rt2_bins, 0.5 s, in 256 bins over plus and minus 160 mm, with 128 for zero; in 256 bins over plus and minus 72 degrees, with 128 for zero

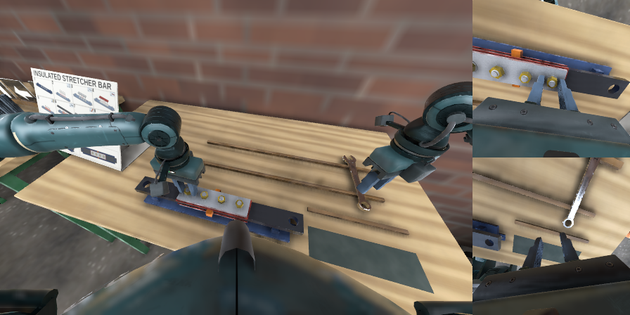R 330 -330 127, 0 0 -100, 26 -97 0, 34. L 352 136 76, 1 0 -100, 28 96 0, 28. Base. Head 0 46. Camera 110 0 453, 70 0 -72, 0 -100 0

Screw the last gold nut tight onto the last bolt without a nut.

0 128 128 128 128 128 128 176 128 128 128 128 128 217 190 128 128 128 128 128
